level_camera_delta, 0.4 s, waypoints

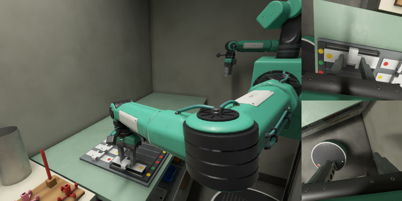R 591 198 1211, 0 100 0, 61 0 79, 110. L -106 405 509, 0 100 -1, -88 0 47, 41. Base. Camera 465, -1 30 95, 100 4 0

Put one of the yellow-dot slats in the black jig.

R500500500 L500516500500500500490 B500500500
